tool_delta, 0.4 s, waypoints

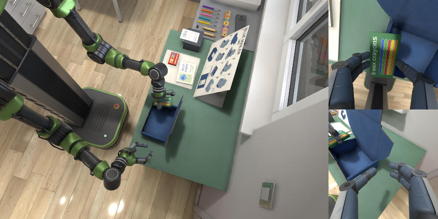R -48 1070 104, 78 53 32, 49 -20 -85, 27, tips 0 -23 146, 12 22 147, -12 22 147. L 24 1133 389, 14 99 -1, -13 1 -99, 53, tips 0 35 145, 12 -35 147, -12 -36 146. Base. Camera 1995, 3 96 29, 100 -3 0

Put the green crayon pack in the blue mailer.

R500500500500500500501t500499500i500500500m500500500 L497587509498502526485t500491498i500509499m500508499 B500500500
